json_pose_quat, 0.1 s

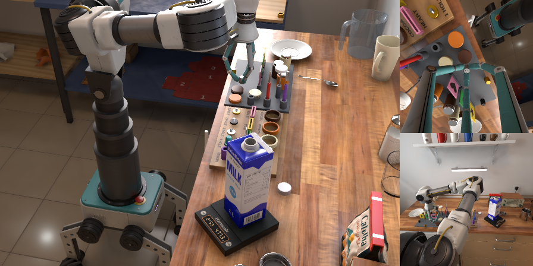R 449 43 953, 0 0 -100, -54 84 0, 13, tips 0 -12 199, 11 7 199, -12 7 199. Base. Camera 582 -1231 1770, -16 76 -63, 98 21 0
{"arm": {"position": [0.449, 0.043, 0.953], "rotation": [0.001, -0.281, 0.960, -0.001], "gripper": 0.013, "thumb": [0.000, -0.012, 0.199], "index": [0.011, 0.007, 0.199], "middle": [-0.012, 0.007, 0.199]}, "base": [0.000, 0.000, 0.000]}

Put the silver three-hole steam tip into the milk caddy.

{"arm": {"position": [0.452, -0.022, 0.968], "rotation": [-0.003, -0.505, 0.863, 0.001], "gripper": 0.000, "thumb": [0.000, -0.003, 0.196], "index": [-0.003, -0.002, 0.194], "middle": [0.003, -0.001, 0.194]}}
